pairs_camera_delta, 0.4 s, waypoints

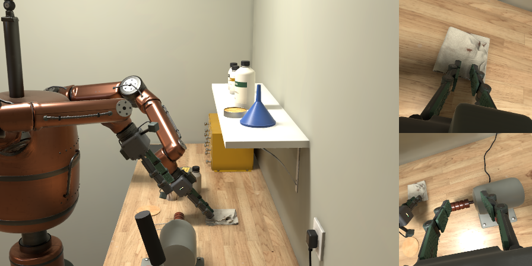R -99 149 1386, 58 78 24, 2 28 -96, 69. L 33 297 1730, 65 73 23, 2 28 -96, 24. Camera 811, -1 -96 -28

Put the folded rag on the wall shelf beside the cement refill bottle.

R: position x=+0 y=+0 z=+0 | L: position x=+1 y=+5 z=-2 grip=-15
